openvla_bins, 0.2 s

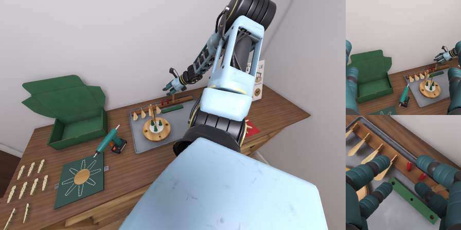R -31 -162 743, -64 21 74, 46 -66 59, 28, tips 19 -22 131, 19 22 131, -19 22 131, -19 -22 131. L -326 26 -63, -1 -71 71, 100 -1 2, 112, tips 19 66 131, 19 -66 131, -19 -66 131, -19 66 131. Base. Head -63 49. Camera 655, 0 -65 -76

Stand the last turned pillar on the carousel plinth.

141 117 141 129 146 149 65 128 128 128 128 128 128 128 128 128 128 128 128 128 128 128 128 128 128 255 128 128 128 128 128 128 128 128 128 128 128 128 128 128 128 128 128
